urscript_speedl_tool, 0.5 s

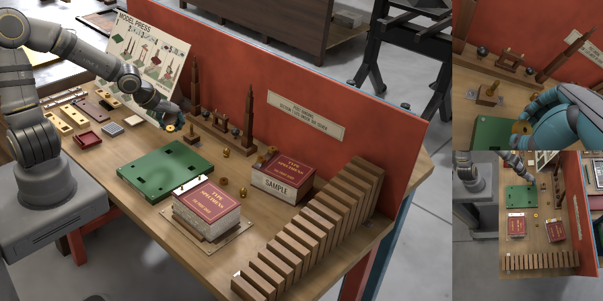R -150 775 1146, -3 99 11, 99 1 17, 18, tips 13 24 104, 17 54 105, 3 56 105. Base. Camera 1765, 2 60 80, 100 -3 0

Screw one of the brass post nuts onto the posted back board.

speedl(in_tool([-0.214, 0.003, -0.075, -0.01, 0.08, 0.59]), a=5)
rq_move(244)
set_thumb([0.000, 0.000, 0.000])
set_index([0.000, 0.000, 0.000])
set_middle([0.000, 0.000, 0.000])
set_base([0.000, 0.000, 0.000])
